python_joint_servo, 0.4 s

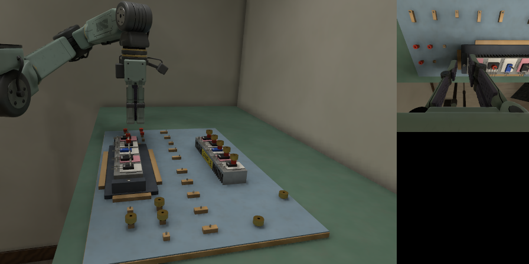R joints -51 106 64 131 60 98 -63, 522 -103 105, -1 0 -100, -37 -93 1, 24. Torso joints 570. Base. Camera 214 -783 292, 58 76 -29, 80 -60 5
arm.servo_j([-0.898, 1.848, 1.113, 2.283, 1.050, 1.712, -1.108])
arm.gripper.move(0.024)
torso.move(0.570)
base.move(0.000, 0.000, 0.000)

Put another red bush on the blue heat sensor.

arm.servo_j([-1.061, 1.788, 1.237, 2.243, 1.187, 1.690, -0.861])
